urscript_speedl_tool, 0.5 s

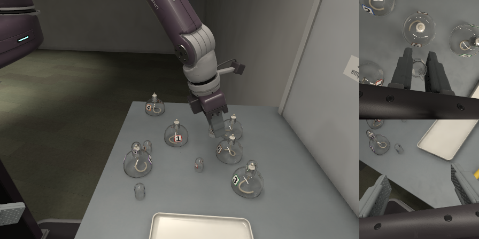R -178 266 126, 60 57 56, 63 8 -77, 94. L 106 312 448, 34 94 9, 24 1 -97, 23. Camera 423, 2 54 84, 100 -3 0

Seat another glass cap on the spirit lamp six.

speedl(in_tool([0.000, 0.000, 0.000, 0.00, 0.00, 0.00]), a=5) # right
rq_move(0) # right
speedl(in_tool([0.048, -0.009, 0.000, -0.01, 0.01, 0.03]), a=5) # left
rq_move(255) # left
